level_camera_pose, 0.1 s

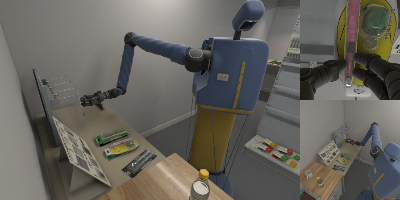R -487 534 1082, -77 -1 -64, 64 1 -77, 9, tips 0 -16 176, 15 16 178, -15 15 178. Base. Camera 1582, 1 43 90, 100 -2 0
R378634521423499436564501423009t500500500i500500500m500500500 B500500500

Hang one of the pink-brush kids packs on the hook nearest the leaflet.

R376634519423499436564501423000t500518492i500486494m500485494
